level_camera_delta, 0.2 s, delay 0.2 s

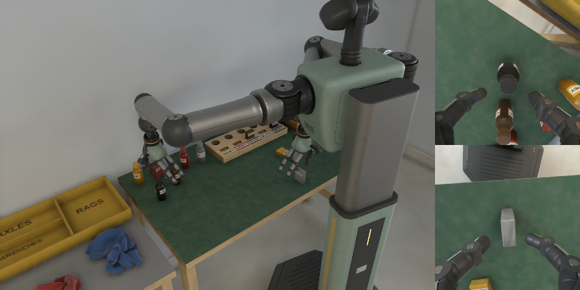R 294 995 1271, -1 100 -1, -81 -1 -58, 42, tips 0 -30 145, 23 103 129, 0 29 147, -23 103 129. L -293 946 1199, -1 100 0, -87 0 49, 51, tips 0 35 145, 23 -101 131, 0 -33 147, -23 -103 129. Base. Camera 1083, -3 57 82, 100 6 0

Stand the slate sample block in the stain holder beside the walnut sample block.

R499530500500500500501t500499500i500500500m500500500r500500499 L500500500500500500501t500500501i500498497m500500500r500500500 B500500500
